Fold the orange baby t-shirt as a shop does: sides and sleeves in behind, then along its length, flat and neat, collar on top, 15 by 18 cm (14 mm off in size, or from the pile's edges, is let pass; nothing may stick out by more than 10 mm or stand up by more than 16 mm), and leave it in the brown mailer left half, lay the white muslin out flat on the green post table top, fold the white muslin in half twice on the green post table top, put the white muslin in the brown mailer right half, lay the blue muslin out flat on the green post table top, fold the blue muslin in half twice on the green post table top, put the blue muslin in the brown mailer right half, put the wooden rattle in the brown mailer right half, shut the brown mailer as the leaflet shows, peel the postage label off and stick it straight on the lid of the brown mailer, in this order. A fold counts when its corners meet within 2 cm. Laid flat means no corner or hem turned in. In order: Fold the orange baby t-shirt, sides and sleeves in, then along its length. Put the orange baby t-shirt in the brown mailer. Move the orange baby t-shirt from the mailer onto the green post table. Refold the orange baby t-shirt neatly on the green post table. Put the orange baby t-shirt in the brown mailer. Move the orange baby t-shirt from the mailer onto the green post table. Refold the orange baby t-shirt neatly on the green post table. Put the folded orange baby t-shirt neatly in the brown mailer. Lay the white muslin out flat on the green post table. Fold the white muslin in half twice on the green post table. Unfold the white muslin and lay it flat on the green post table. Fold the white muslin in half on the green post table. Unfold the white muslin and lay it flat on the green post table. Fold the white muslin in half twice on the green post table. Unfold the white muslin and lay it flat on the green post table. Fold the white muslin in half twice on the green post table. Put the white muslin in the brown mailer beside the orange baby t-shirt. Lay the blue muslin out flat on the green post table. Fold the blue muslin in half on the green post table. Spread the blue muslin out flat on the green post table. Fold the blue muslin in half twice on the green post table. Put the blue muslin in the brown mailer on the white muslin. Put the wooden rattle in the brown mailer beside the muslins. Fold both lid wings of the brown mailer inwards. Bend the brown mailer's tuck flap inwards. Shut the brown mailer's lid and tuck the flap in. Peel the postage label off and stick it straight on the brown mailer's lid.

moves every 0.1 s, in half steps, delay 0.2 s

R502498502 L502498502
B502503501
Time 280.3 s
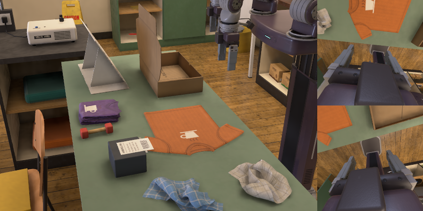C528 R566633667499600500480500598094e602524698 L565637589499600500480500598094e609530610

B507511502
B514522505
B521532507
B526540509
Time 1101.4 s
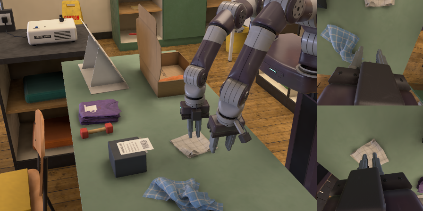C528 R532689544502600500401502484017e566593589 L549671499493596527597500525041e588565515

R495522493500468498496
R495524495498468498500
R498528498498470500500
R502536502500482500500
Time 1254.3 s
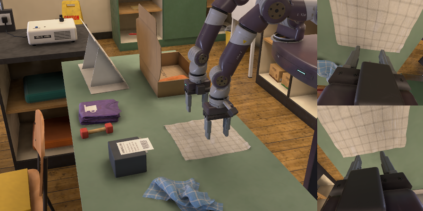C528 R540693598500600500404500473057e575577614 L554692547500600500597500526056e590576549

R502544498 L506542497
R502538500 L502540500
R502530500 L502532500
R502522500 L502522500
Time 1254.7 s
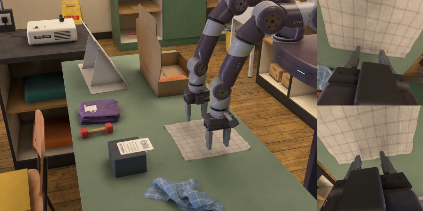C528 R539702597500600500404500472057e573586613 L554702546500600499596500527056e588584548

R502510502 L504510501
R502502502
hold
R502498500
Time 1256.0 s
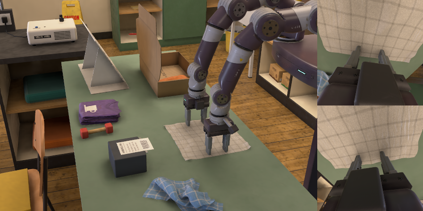C528 R539706597499600500404499472051e572589612 L554706546499600499596501527053e587587548

hold
R502504502500500498496 L502504500502500500496
hold
R504504501500500500500
L504502501
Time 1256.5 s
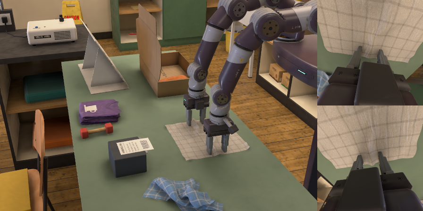C528 R539706597500600500404500472047e572589612 L554706546499600500596501526048e587587548

R502504502500500500496 L504504501500500498496
hold
L504502501500500500500
hold
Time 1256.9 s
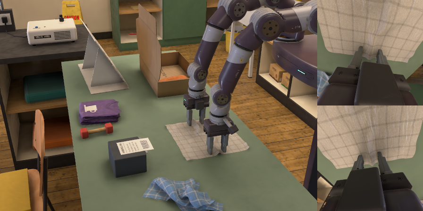C528 R539706597499600500404499472044e572589612 L554706546500600500596500526044e587588548

R504504501500500498496 L502504500500500500496
hold
R504504501500500500496 L504504501500500500496
L502502500
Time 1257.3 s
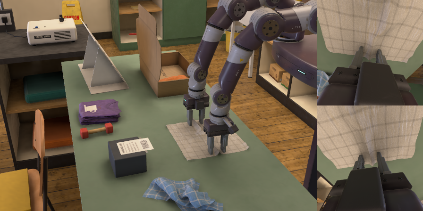C528 R539706597500600500404500472040e572589612 L554706546499600499596501526040e587587548

R504504501500500500496 L502502500500500498496
hold
L504504501
hold
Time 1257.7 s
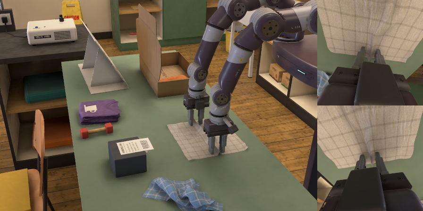C528 R539706597499600500404499472032e572589612 L554706546500600499596500526032e587588548

R502504502500500498496 L504504501502500500496
hold
R502504502500500500496 L504502501500500500496
L504504501
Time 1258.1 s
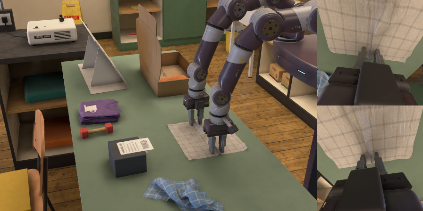C528 R539706597500600500404500472028e572589612 L554706546499600500596501526028e587587548

hold
hold
R504504501500500500496 L504504499500500498496
hold
R504504501500500498495 L504504501500500500496
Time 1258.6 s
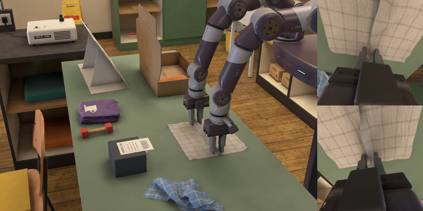C528 R539706597499600500404499472020e572589612 L554706546499600499596501527020e587587548

hold
hold
hold
R502504502500500500492 L504500501502500500492
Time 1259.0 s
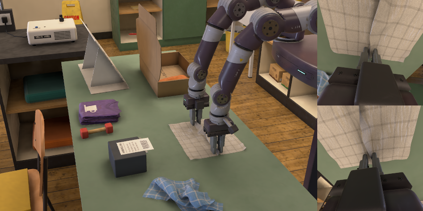C528 R539706597500600500404500472016e572589612 L554706546499600499596501526016e587587548

R502502502500500500492 L504500501502500500492
R504500499500500500495 L502498500500500500495
hold
R504502501
